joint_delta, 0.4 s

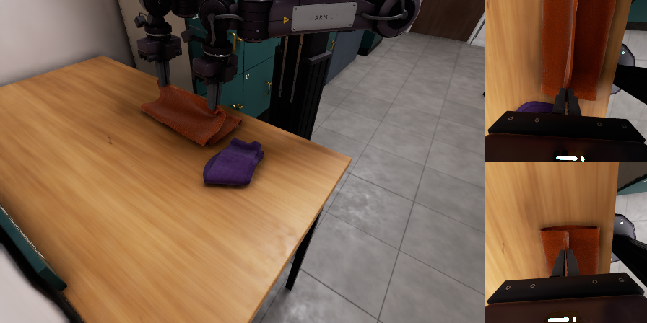R joints -18 9 -26 112 38 -86 68, 345 -142 886, 9 1 -100, -98 -20 -9, 4. L joints -16 13 -31 113 -24 -84 -21, 305 52 886, 10 -6 -99, -98 -20 -9, 5. Torso joints 889. Base. Camera 637 546 1227, -49 -55 -68, -76 65 2

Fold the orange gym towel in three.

R387430580482417616479526 L520601364460584605572525 B500500500
